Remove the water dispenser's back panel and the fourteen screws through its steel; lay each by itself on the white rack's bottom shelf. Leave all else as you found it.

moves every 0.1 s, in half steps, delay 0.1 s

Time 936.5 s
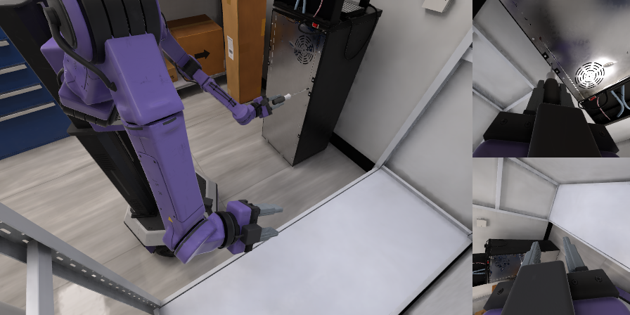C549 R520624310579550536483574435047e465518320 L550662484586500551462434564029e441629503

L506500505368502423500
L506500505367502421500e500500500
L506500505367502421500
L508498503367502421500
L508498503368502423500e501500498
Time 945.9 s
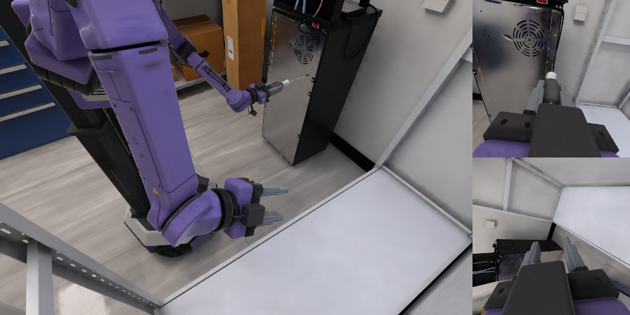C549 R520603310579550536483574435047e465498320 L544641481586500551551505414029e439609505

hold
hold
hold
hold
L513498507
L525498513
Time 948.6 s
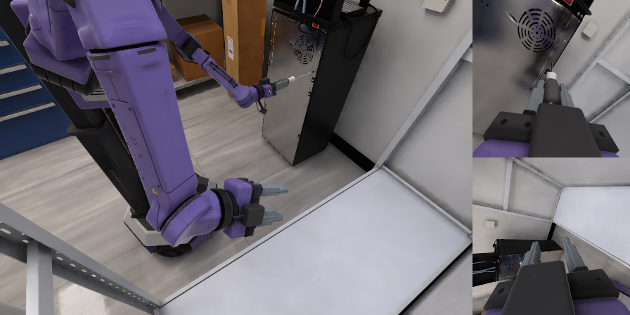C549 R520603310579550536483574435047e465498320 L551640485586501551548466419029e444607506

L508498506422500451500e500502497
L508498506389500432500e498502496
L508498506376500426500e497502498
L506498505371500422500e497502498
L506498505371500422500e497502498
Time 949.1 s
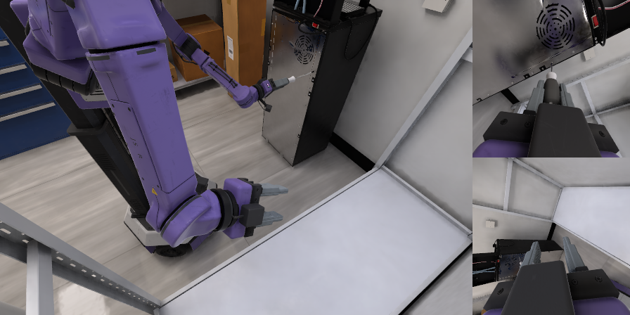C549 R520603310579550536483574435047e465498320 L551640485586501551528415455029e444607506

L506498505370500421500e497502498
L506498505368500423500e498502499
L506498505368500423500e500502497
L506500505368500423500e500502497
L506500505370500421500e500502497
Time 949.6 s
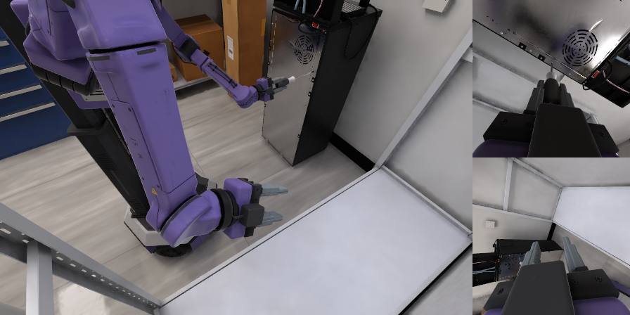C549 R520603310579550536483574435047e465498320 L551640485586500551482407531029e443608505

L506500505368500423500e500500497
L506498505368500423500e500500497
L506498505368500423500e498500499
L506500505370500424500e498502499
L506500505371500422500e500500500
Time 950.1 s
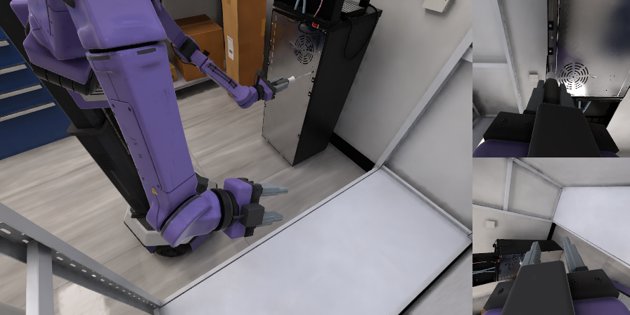C549 R520603310579550536483574435047e465498320 L551640485586500551449493586029e442608504

L506500505370500424500
L506500505368502423500e500500500
L506500505368502423500e498500499
L506500505376502426500e497502498
L502498501
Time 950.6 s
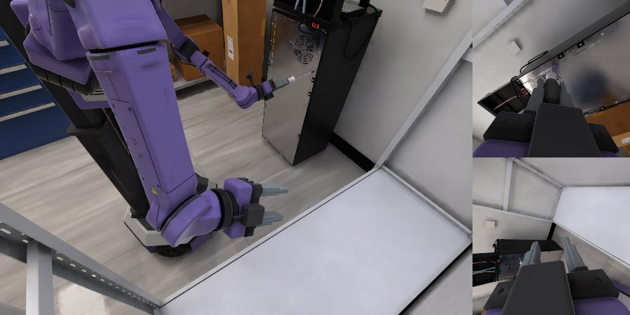C549 R520603310579550536483574435047e465498320 L551640485586500552470581550029e442609504

L498498499462500478500
L497498498503500502500
L498498499530500517500
L498500499561500534500
L500498500589500551500e500500503
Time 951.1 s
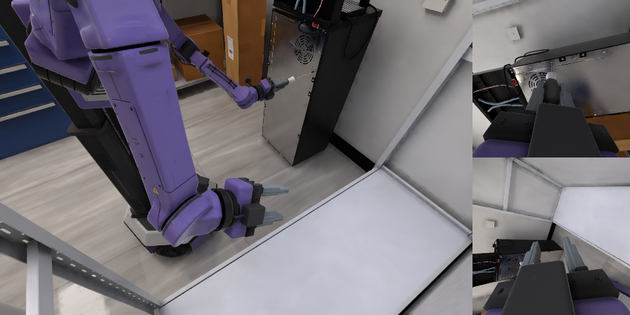C549 R520603310579550536483574435047e465498320 L551640485586500552478591536029e441609504

L500500500608502563500
L500498500615502566500e499500502
L500500500619502568500
L500500500620500569500
L500500500622500570500e502498501
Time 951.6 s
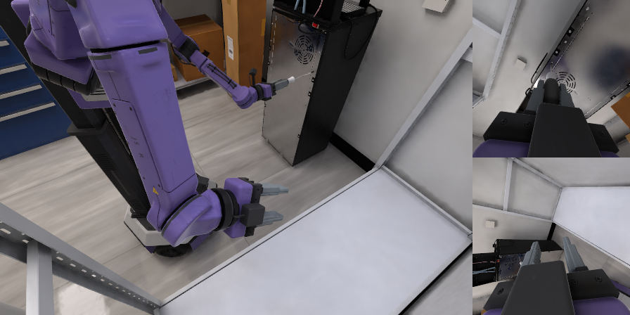C549 R520603310579550536483574435047e465498320 L550640485586500551451528582029e442609504

L500498500622500570500
L500498500620500569500e499500502
L500498500620500569500
L500500500620500569500e499500502
L500500500620500569500
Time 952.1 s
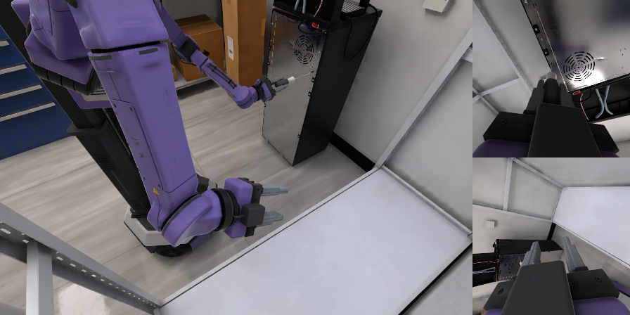C549 R520603310579550536483574435047e465498320 L551640485586500551460438567029e442608505

L500498500620500569500e500500500
L502498501620500569500
L500498500622500570500
L500500500622500570500e502498501
L500500500622500570500
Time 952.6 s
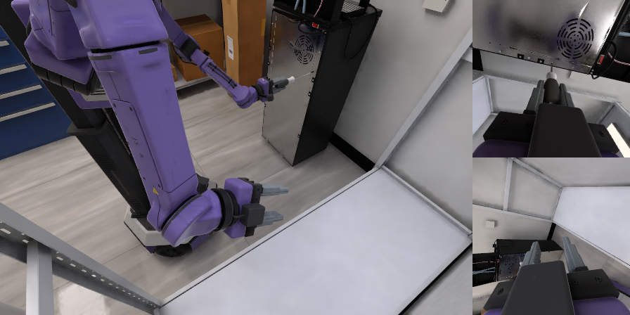C549 R520603310579550536483574435047e465498320 L551640485586500551503400495029e443608505

L500498500620500569500e500500500
L500498500620500569500
L500498500620500569500e502498501
L500498500620500569500
L502498501622500570500e502498501
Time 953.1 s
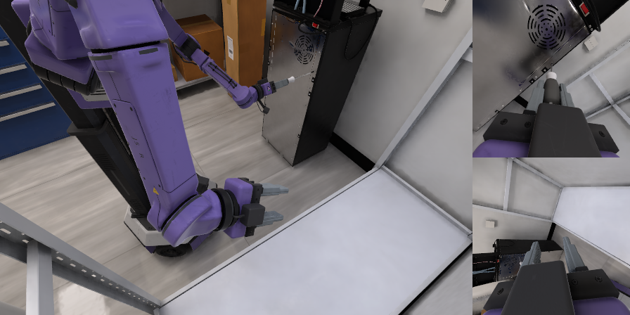C549 R520603310579550536483574435047e465498320 L551640485586501551544447427029e443607506

L502498501622500570500
L502498501617502567500
L503498502596502555500e503496502
L506500505571502539500
L505500504541500522500
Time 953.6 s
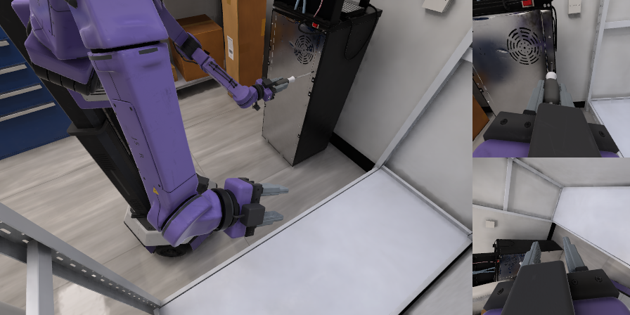C549 R520603310579550536483574435047e465498320 L551640485586501551548532419029e444607506

hold
hold
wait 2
L503498502
L503498502494500495500
L505498504460500476500
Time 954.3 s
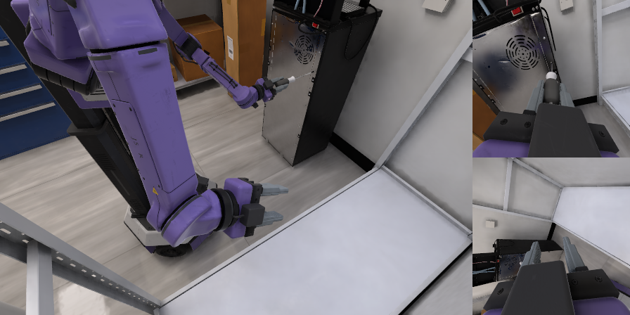C549 R520603310579550536483574435047e465498320 L551640485586501552546546424029e444607506

L506498505423502452500e498502499
L506498505392502435500e496502499
L506498505376500426500e497504498
L506498505371500422500e498502499
L506500505370500421500e498502499
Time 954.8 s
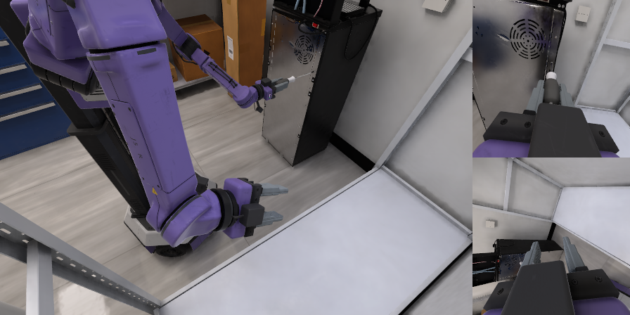C549 R520603310579550536483574435047e465498320 L551640485586501551551492414029e444607505

L506498505368500420500e498502499
L506498505368500420500e498502499
L506498505367500421500e498502499
L506498505368500420500e500502497
L506498505368500423500e500500497
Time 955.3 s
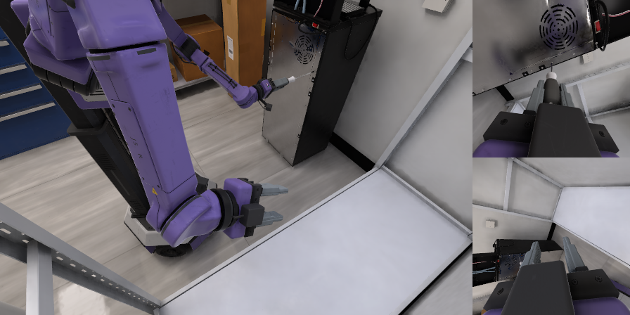C549 R520603310579550536483574435047e465498320 L551640485586501551528416454029e443608505

L506498505368500423500e500500497
L506498505367500421500e500500497
L506500505368500420500e500502497
L506500505368500420500e500502497
L506500505368500423500e500502497
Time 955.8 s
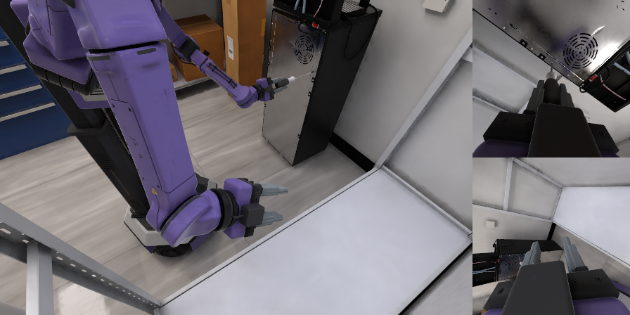C549 R520603310579550536483574435047e465498320 L551640485586500551473416546029e442608505

L506498505368500423500e500500497
L506498505367500421500e500500497
L506500505367500421500e501500498
L506500505367500421500
L506500505368500423500e500500500
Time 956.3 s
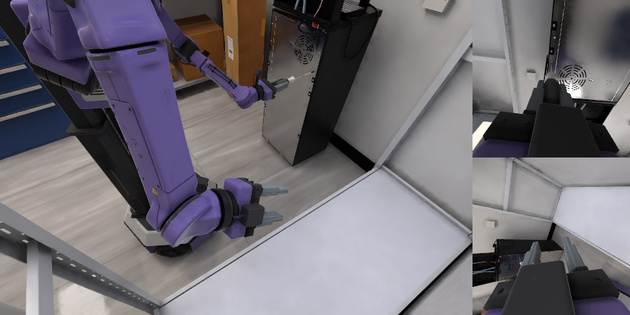C549 R520603310579550536483574435047e465498320 L551640485586500551449502586029e442609504

L506500505368502423500e498502499
L506500505367502421500e498502499
L506500505376502426500e498500499
L502498501414500448500
L498498499460500476500
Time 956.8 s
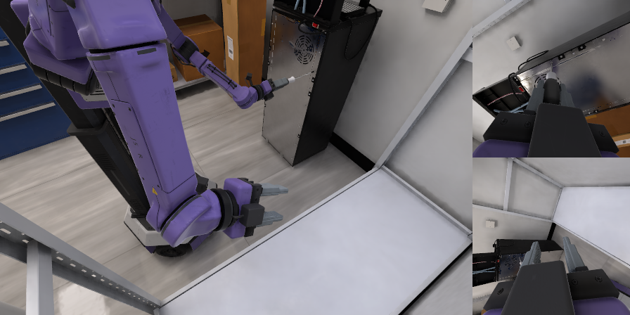C549 R520603310579550536483574435047e465498320 L551640485586500552474586543029e441609503

L497498498502500501500
L498500499530500517500
L498500499561500534500
L498500499587500550500e499500502
L500498500606500562500
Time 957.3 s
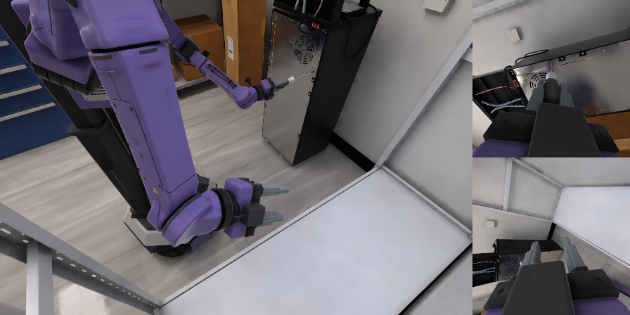C549 R520603310579550536483574435047e465498320 L551640485586500552478591536029e441609504

L500498500615502566500e496502502
L500498500620502569500
L500498500620502569500
L500500500622500570500e500498503
L500500500620500569500
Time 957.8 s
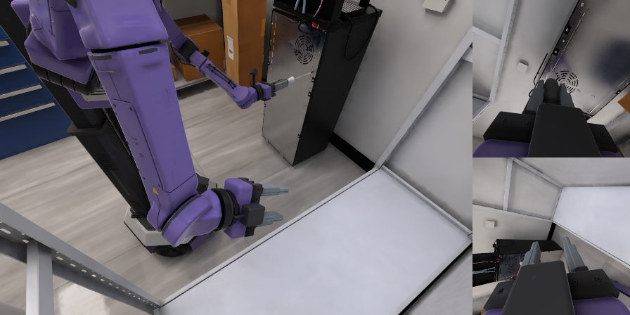C549 R520603310579550536483574435047e465498320 L550640485586500551450519584029e441609504

L500500500620500569500e500500500
L500498500620500569500
L500498500622500570500e499498502
L500498500622500570500
L500498500622500570500e499500502
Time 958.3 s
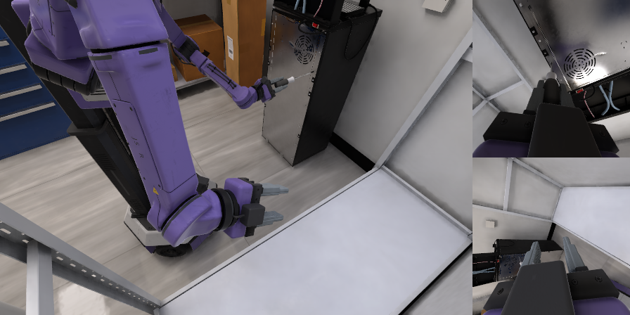C549 R520603310579550536483574435047e465498320 L550640485586500551463431562029e442609505

L502500501620500569500
L502500501620500569500
L500500500620500569500e502498501
L500498500622502570500
L500498500622500570500e500500500
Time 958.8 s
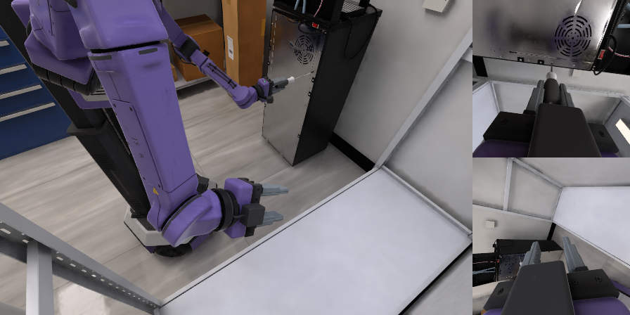C549 R520603310579550536483574435047e465498320 L550640485586500551508401487029e442608505

L500498500620500569500
L500500500620500569500e500500500
L500498500620500569500
L500498500622502570500
L500498500622500570500e502498501
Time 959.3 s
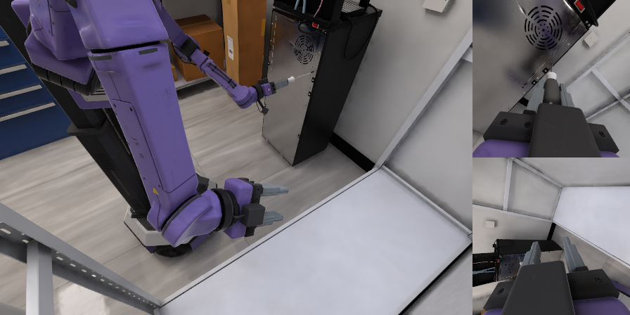C549 R520603310579550536483574435047e465498320 L550640485586501551546456423029e442608505

L502498501617500567500
L503500502596500555500
L506500505570500540500
L505498504541500522500
hold
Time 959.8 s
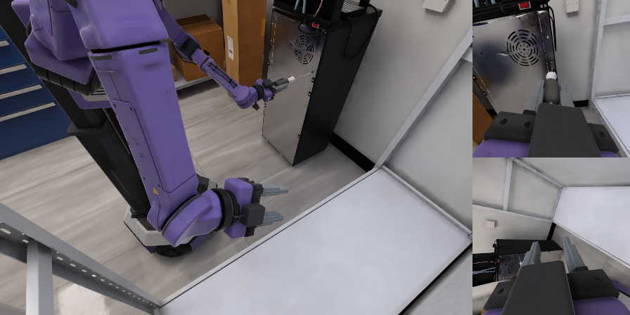C549 R520603310579550536483574435047e465498320 L551640485586501552549532419029e444607506

hold
hold
hold
hold
L505498504461502475500e497502498
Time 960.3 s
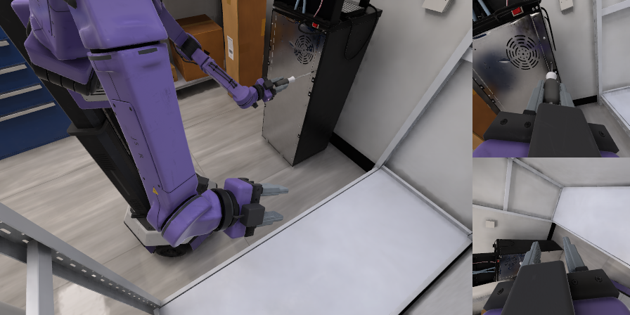C549 R520603310579550536483574435047e465498320 L551640485586501552546546424029e444607506

L506498505422502451500
L506498505389502432500e495502496
L506498505376500426500e497502498
L506498505371500422500e497504498
L506498505370500421500e498502499
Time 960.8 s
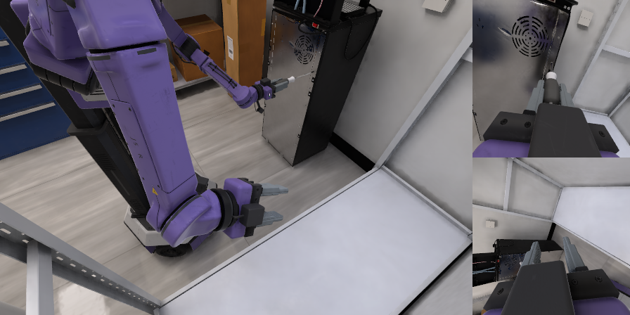C549 R520603310579550536483574435047e465498320 L551640485586501551550482416029e443607505

L506498505368500420500e500502497
L506498505368500420500e500502497
L506498505367500421500e500502497
L506498505367500421500e500502497
L506498505367500421500e500500497
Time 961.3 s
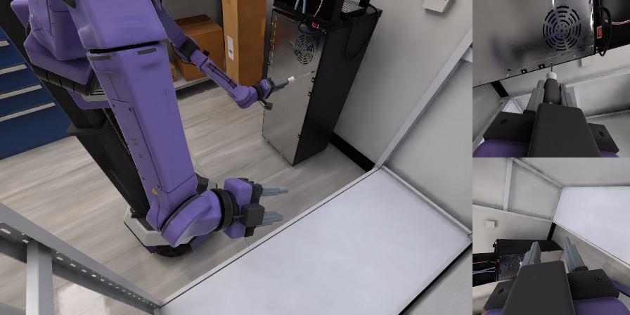C549 R520603310579550536483574435047e465498320 L551640485586500551518407470029e442608505

L506498505368500420500e500500497
L506498505370500421500e500500497
L506498505370500421500e500502497
L506498505368500423500e500502497
L506498505367500421500e501500498
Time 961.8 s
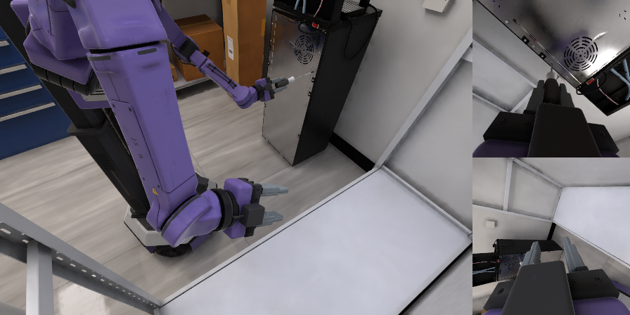C549 R520603310579550536483574435047e465498320 L551640485586500551473415546029e441609504

L506498505367500421500e501500498
L506500505367500421500e501500498
L506500505367500421500e500500497
L506500505367500421500e501500498
L506500505368502423500
